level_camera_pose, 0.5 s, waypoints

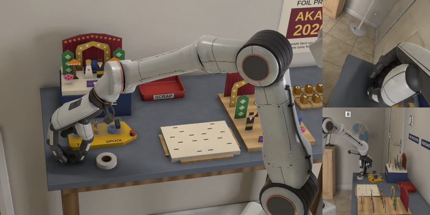R -209 1002 1171, 0 100 -1, -100 0 4, 20, tips 21 46 176, 34 88 178, 8 87 178, -15 61 79, -31 60 72. Camera 1025, 3 58 82, 100 -4 0
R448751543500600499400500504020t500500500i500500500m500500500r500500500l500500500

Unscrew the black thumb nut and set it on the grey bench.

R448751543500600499400500504022t500499500i500501500m500501500l501500500
